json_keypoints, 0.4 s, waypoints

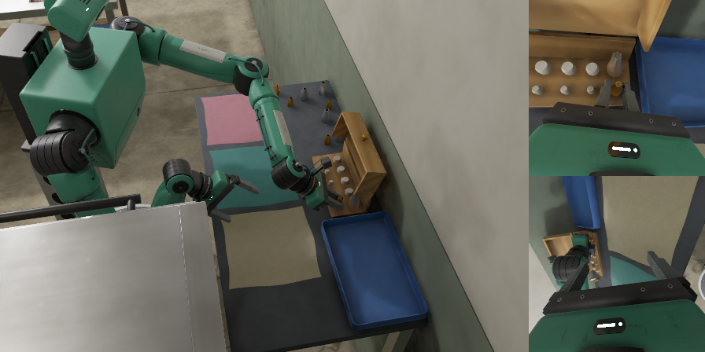R 528 -197 993, 68 24 -69, -60 -36 -72, 110. L 796 -67 898, 74 17 -66, 20 -98 -2, 21. Base. Camera 750 -1061 2126, -12 65 -75, 99 17 0
{"right": {"points": [446.6, -225.5, 1075.8, 567.2, -173.3, 1039.3, 489.1, -219.7, 946.3]}, "left": {"points": [707.4, -86.4, 976.9, 799.9, -86.8, 897.8, 791.6, -46.4, 898.6]}, "base": [0.0, 0.0, 0.000]}

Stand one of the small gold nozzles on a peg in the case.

{"right": {"points": [446.7, -225.6, 1075.7, 567.3, -173.5, 1039.1, 489.2, -220.0, 946.2]}, "left": {"points": [707.7, -86.4, 971.7, 799.7, -84.4, 892.5, 792.4, -48.8, 893.3]}, "base": [0.0, 0.1, 0.000]}
